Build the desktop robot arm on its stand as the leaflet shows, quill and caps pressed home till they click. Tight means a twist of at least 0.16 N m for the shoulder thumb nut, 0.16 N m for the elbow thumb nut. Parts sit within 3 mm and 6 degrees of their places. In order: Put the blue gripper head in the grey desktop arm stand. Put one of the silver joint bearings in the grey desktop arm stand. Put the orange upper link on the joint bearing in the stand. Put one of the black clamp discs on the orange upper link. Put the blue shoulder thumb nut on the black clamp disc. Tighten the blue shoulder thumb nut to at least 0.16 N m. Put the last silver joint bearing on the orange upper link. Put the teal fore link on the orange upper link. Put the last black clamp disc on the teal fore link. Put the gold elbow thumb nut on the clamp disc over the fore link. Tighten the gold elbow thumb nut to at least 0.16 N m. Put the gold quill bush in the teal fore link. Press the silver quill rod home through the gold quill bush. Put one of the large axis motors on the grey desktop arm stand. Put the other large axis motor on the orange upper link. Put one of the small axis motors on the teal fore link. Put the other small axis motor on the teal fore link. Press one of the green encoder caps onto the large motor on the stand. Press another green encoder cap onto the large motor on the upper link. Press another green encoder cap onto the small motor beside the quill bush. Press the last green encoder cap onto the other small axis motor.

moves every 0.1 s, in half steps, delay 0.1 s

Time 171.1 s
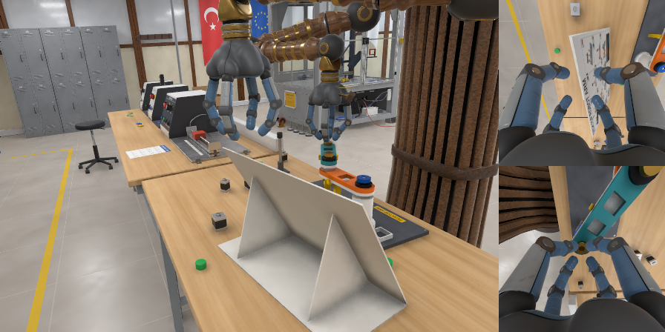C519 R563574533498600500408498538031t500475679i525500679m500527678r475500679e503503615 L495541432500600500537500593070t500545679i545500679m500455678r455500679e589482389

R453478561500494500500i505500500e508456601
R442484573500492498500m500502501
R438490576500492498500
R438492576500492498500
R440494575500492498500e547462612
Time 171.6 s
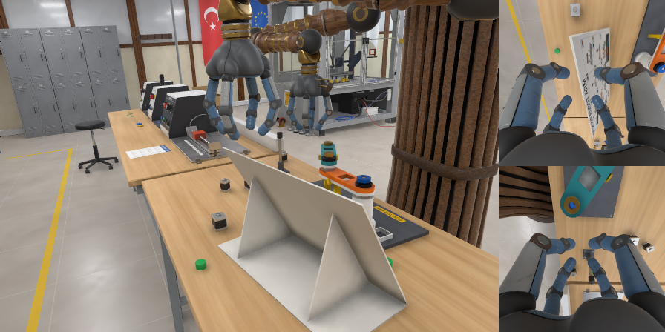C519 R549569550500600500405500532042t500469679i531500679m500532679r469500679e508493643 L495541433500600500537500593070t500545679i545500679m500455678r455500679e589482389

R438492574502492500500
R438492574502492500500
R440496573500492500500
R446502566500494502500
R455508557502496502500e541480554
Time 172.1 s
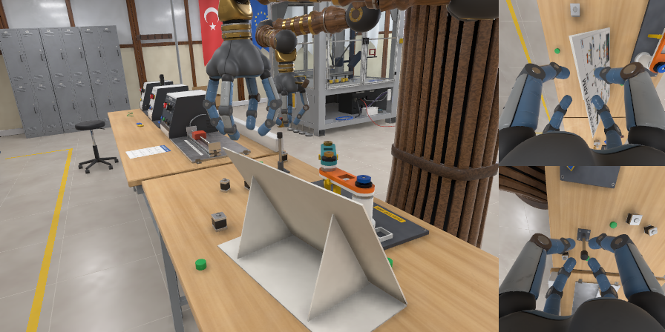C519 R532568571501600500403501524042t500469679i531500679m500532679r469500679e524484672 L495541433500600500537500593070t500545679i545500679m500455678r455500679e589482389

R471514536502496500500
R487518516
R497512506
hold
hold
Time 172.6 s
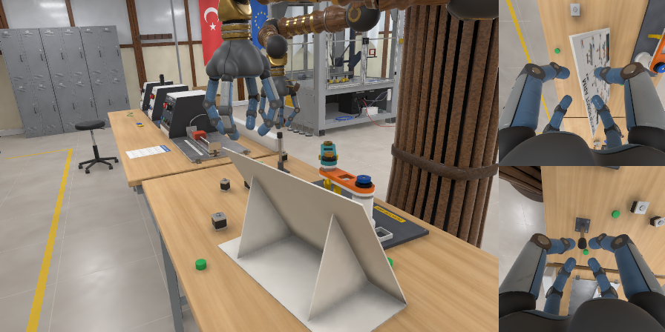C519 R526572578501600500402500522042t500469679i531500679m500532679r469500679e531483680 L494541433500600500537500593070t500545679i545500679m500455678r455500679e589482389

hold
hold
hold
R502500498
R503500496
hold
